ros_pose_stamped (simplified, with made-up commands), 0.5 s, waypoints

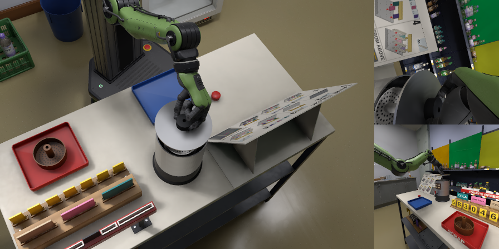R 652 -457 1142, 1 -57 -82, 100 2 0, 19, tips 15 23 124, 15 72 126, 7 44 63, -10 42 56. Base. Camera 918 -890 2058, -24 41 -88, 76 64 9
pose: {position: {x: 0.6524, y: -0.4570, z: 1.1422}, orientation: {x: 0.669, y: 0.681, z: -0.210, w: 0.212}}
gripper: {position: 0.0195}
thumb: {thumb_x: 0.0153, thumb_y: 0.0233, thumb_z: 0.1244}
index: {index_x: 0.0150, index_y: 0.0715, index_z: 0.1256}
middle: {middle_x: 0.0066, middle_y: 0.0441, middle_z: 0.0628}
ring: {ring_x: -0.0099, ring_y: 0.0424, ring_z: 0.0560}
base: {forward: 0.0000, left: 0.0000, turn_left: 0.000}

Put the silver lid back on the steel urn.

pose: {position: {x: 0.6531, y: -0.4558, z: 1.1343}, orientation: {x: 0.668, y: 0.682, z: -0.211, w: 0.208}}
gripper: {position: 0.0049}
thumb: {thumb_x: 0.0162, thumb_y: 0.0410, thumb_z: 0.1202}
index: {index_x: 0.0171, index_y: 0.0539, index_z: 0.1215}
middle: {middle_x: 0.0065, middle_y: 0.0441, middle_z: 0.0628}
